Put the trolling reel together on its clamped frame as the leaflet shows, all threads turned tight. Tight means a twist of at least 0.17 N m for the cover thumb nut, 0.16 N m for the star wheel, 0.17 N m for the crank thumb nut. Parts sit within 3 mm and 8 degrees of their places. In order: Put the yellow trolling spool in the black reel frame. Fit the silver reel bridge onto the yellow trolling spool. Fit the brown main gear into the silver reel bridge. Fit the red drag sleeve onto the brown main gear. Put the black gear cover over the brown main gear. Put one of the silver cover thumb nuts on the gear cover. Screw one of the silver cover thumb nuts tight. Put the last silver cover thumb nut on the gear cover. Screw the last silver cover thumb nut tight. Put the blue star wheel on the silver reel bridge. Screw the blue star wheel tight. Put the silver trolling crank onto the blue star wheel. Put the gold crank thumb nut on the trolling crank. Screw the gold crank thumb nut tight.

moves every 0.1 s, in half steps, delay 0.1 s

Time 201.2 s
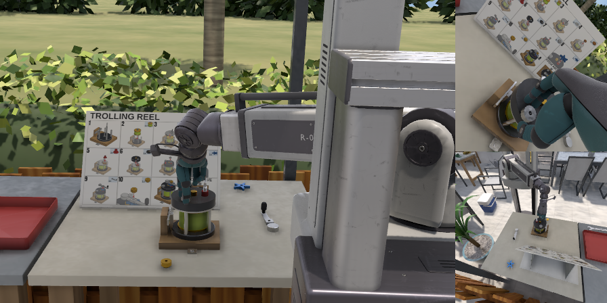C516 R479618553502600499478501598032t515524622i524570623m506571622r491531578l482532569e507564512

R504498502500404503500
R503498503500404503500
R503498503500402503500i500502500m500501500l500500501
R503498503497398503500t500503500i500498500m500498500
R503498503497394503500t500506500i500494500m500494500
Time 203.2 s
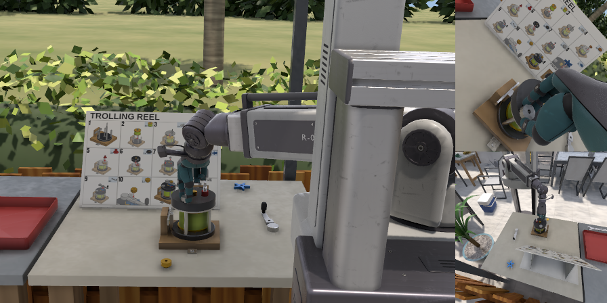C516 R479618553500600499478501598016t513531621i524563623m505562622r492529569l483530559e506564512

R498498504502608499500m501494497r500500496l500501499
R500498506502608499500t503508498i499496499m500496499r500500499
R500498506500608500500t500502500i499500500m499499500r500500501l500499501
R501498504499594498500t500501500i500502500m499500500
R501498504497556497500t500500499m500500499r500500501
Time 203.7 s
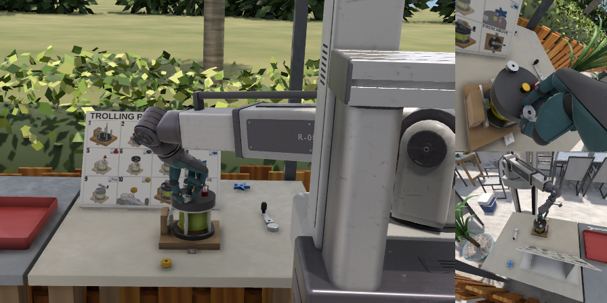C516 R479618554499600501579500562018t513530622i524563623m506563623r492528566l483531557e481565519

R501500502499506498500t501500499i500502500m500500499
R501500502499446498500t501499499i500502500m500501499
R500498500499406498500t501496500i500504500m500504500
R500498500500394500500t501494500i500505500m500506500r500500503l500501504
R500498500501390502500t501496501m500505501r500501506l500500505
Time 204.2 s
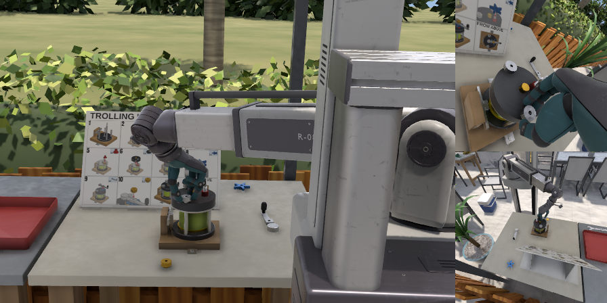C516 R479618554501600499570500572024t514527621i524566623m505566622r492528567l483530558e483565518

R502498499501390502500i500503501m501502501l499501509
R502498499500390503500i500502500
R502498499500390503500t500501500r499502505l499501505
R503498500501394502500r499501503l500502504
R503498503501398502500l500501502
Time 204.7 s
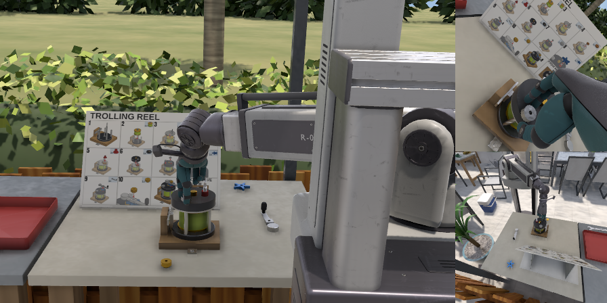C516 R479618553501600499474501596032t515523622i524571623m506571623r492530575l482531567e508564512

R503498503500402503500r500501501l500501502
R504498505498404504500
R504498505497402503500i500501500m500498499l500500502
R503498503498398501500t500504500i500498500m500495499
R500498503498392501500i500494500m500495500
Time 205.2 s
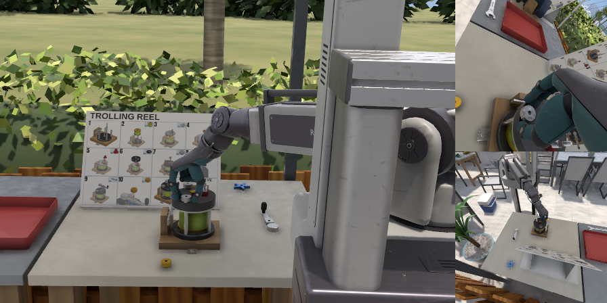C516 R479618553502600500407502536032t515524622i524571623m506570623r491531578l482532570e521564527

R500498503497390503500t500504500i500491500m500496500
R501498504496396501500t500504500i500497500m500496500
R501498504496464501500t500499500i500497500
R500498503497548500500t501506498m500498499
R503500500500596500500t502517494i499492498m499494497r500499496l501500497
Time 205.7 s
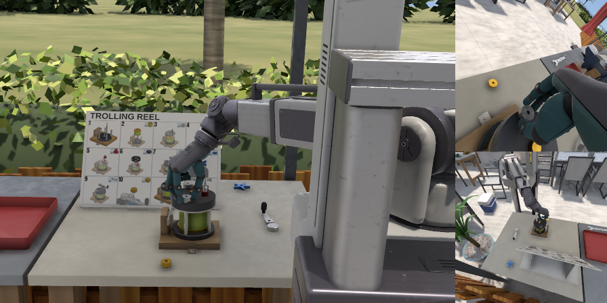C516 R479618553500600501410501456021t515528622i524565623m506564623r491531578l481532570e516565548

R503498500501608502500t504528488i498487496m499488494l502499496
R500498500500608503500t504529487i498486496m499486494r500499496
R498498501501604502500t505529487i497485495m499485493r500499496l502500496
R498496501501602502500r500499496l502500496
R498496501501600502500t506526489i497487496m500487494r500499496l501500496
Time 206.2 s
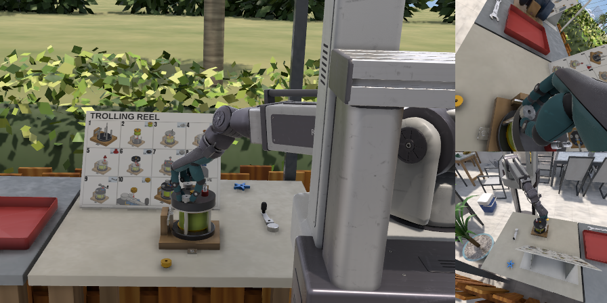C516 R479618553501600499413502550015t513531621i524562622m505562622r492530574l483531566e521564525

R498498501503600500500t505524490i498488496m501488495r500499496l501499496
R498498501503604500500t505522491i499489497m501489496r500499496l500499496
R498498501502608499500t504519493i499490498m500491497r500499496
R498498504502610499500t504517494i499491498m500492497r500499496l500500498
R498498504502608499500t504514496i498492498m500492497r500500496l501501499
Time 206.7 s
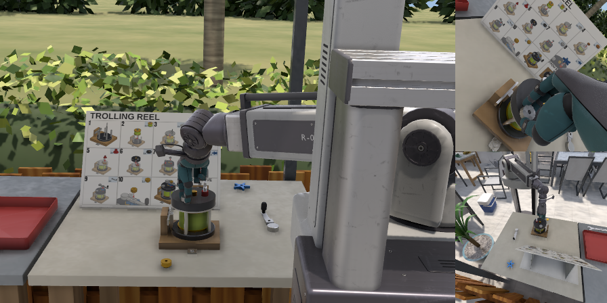C516 R479618553500600499493501600016t513531621i524562623m506563622r492529568l483530559e505564511

R501498504502608499500t504512496i499494498m500493497l501501499
R501500504500608497500t502506498i499497499m500497499r500500499
R501500504499610498500t500501500i501500500m499500500r500500501l500499501
R501498504499586498500t499500500m500501500
R501498504499548498500i500501500m500501500r500500501
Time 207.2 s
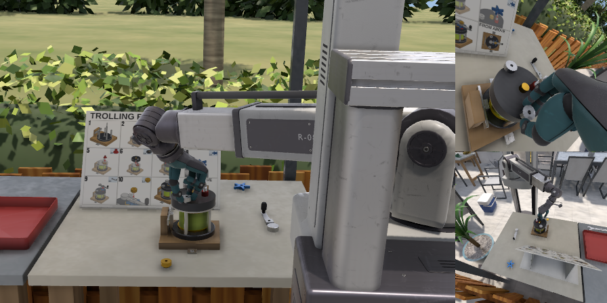C516 R479618554499600500581500559018t513530621i524563623m506563623r492528566l483531557e480565520

R500500503499518498500t501500499m500501500
Rt501499499i499502500m500501500
R501498502499502498500t502496499i500505500m500505499r500500501l500500501
R503498503t502495500i500506500m500507499r499501504l500501505
Rt502496501i500505500m500504500r499502505
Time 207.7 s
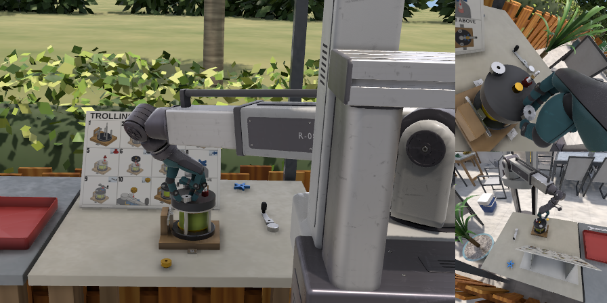C516 R479618554500600500592500539024t513527621i524565623m506567623r492528568l483530558e475565525

Rr500502506l499502508
R501500502500492500500t501500501r500502506
R501500502500454500500i500501500r500501503l500501503
R500500500500412500500r500501503l500501504
R502498499500394500500l500501504
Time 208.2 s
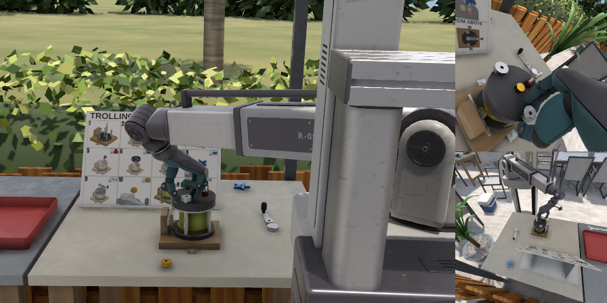C516 R479618554501600500585500552032t515524622i524571623m506571623r492531576l482532567e477565522

R502498499500392500500l500501502
R502498499498390501500l500500501
R502498499500390503500l500500501
R503498500500390503500
R503498500500390503500
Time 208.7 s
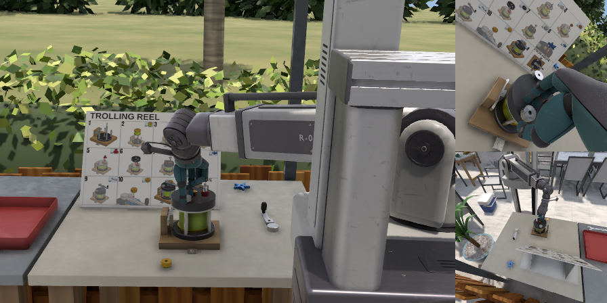C516 R479618554502600499511501599032t515524622i524571623m506571623r492532578l482532570e501564512

R503498500500396503500
R504498502501402504500
R503498503500404503500
R503498503498402501500
R503498503497398503500t500504500i500498500m501497500
